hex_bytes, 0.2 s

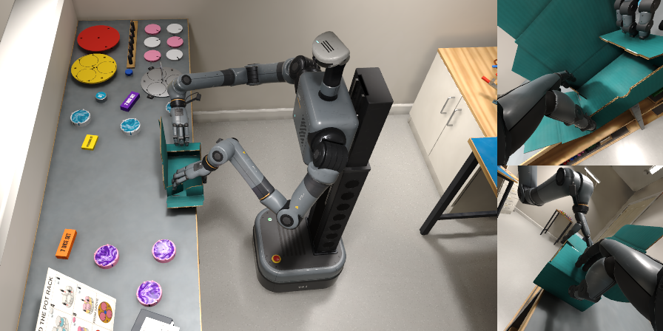R -189 1469 1274, 5 89 -45, 11 -46 -88, 41, tips 17 17 123, 26 73 125, 6 76 125, -15 76 121. L -129 1491 1078, 2 100 0, 100 -2 9, 96, tips 23 -14 127, 32 -129 107, 6 -128 109, -20 -129 105. Base. Camera 2408, 4 79 62, 100 -5 0

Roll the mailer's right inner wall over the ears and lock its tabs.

8038028068008008008EA8008008007FB80E80780080080080080080080080080080080080020A800800800800800800800800800800800800800800800
